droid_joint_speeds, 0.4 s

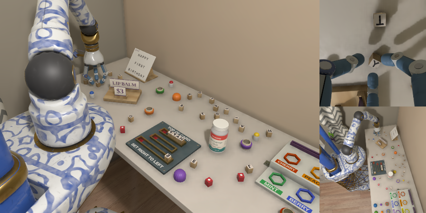R joints -35 54 -10 85 12 42 42, 528 256 767, 0 0 -100, 93 -37 0, 30, tips 0 -23 147, 20 12 146, -20 12 147. Torso joints 506. Base. Camera -340 -463 1361, 75 34 -56, 42 -91 0

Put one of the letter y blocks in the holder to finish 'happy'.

[0.01, 0.06, 0.01, -0.02, 0.01, -0.04, 0.00, 0.79, 0.000, 0.000, 0.000, 0.000, 0.000, 0.000, 0.000, 0.000, 0.000, 0.000, 0.000, 0.000, 0.000]
